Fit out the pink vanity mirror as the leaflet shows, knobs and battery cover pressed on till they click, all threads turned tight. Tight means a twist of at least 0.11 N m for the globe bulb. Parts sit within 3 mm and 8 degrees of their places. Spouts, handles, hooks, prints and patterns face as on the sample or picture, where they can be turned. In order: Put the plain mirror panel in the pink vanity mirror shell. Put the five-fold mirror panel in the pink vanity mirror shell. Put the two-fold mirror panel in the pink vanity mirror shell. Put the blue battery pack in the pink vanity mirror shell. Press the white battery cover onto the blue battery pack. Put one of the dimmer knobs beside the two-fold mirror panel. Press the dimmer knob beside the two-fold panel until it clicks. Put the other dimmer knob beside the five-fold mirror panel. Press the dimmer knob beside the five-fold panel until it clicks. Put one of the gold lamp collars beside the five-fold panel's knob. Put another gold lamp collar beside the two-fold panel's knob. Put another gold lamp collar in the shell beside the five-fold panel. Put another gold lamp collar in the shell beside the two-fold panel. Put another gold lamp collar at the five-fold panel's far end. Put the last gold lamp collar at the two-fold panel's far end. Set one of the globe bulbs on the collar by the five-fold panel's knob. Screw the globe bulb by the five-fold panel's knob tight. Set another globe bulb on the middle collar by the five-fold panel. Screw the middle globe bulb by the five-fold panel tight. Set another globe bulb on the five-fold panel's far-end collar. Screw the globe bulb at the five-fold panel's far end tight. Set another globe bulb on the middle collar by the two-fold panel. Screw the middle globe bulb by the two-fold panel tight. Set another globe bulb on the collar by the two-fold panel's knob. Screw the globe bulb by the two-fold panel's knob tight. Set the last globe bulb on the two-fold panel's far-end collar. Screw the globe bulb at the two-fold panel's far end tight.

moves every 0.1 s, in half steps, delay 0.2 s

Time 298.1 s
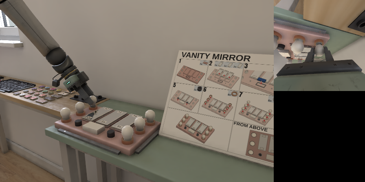C518 R452576446559580491514500599043e383461401

R500502502485474520500
R498502502472448539500
R500500498468428544500
R496500501467416546500
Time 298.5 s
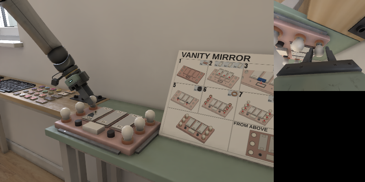C518 R452576446549587493494512599043e393458396

R498500500473408545500
R500500500482406544500
R498498500490412543500e594518449
R496500501496422542500e601532446
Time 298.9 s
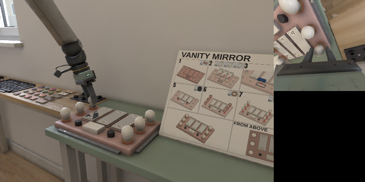C518 R451576446521598497429517569043e416458384

R498500502500450530500
R502500500500480512500
hold
hold
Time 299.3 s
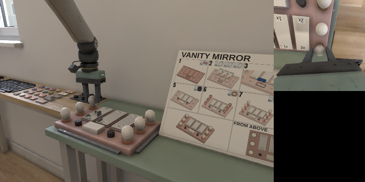C518 R451576446500600500407500536043e430463376

hold
hold
R500500498500500500494
hold
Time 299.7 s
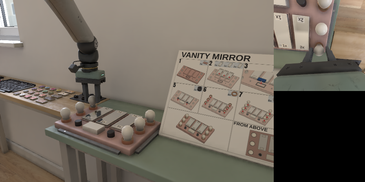C518 R451576446500600500407500536043e430463376

R500500500500500500494
hold
R500500502500500500494
hold
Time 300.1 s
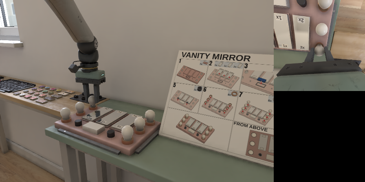C518 R451576446500600500407500536034e430463376

R500500500500514500500e509504495
R500500500500546500500
R500502500500574500500
R500502502500594500500
R500502502500604500500
